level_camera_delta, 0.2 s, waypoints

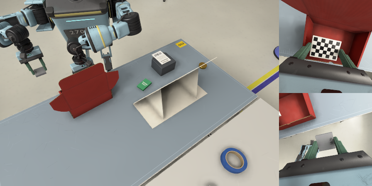R -545 706 694, 11 98 -18, -85 0 -52, 53. L -282 758 665, 16 96 -23, -82 0 -57, 91. Base. Camera 879, 0 80 61, 100 0 0

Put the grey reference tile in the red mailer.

R501499500500501500489 L500520490500500500489 B500500500
